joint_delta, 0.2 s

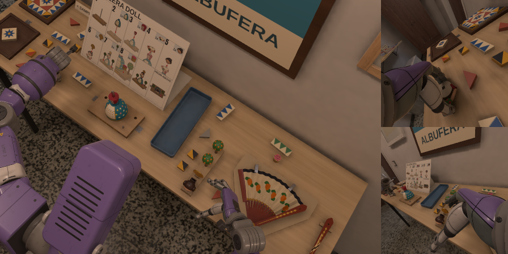R joints 56 52 4 124 -88 80 -139, 440 -172 156, -18 68 -71, 97 26 0, 96, tips 15 -12 123, 21 106 124, 4 106 125, -13 107 122. L joints 115 64 -87 60 52 -87 95, 530 614 14, 0 0 -100, 10 -99 0, 65, tips 15 -6 124, 24 -85 125, 6 -86 125, -10 -40 59. Torso joints 343. Base. Camera 65 -292 1383, 40 22 -89, 58 -81 6

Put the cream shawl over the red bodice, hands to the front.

R499500501500500500500500t500500500 L510502505503500489492485t501493500i500505500m500504500r500499499 B500500500
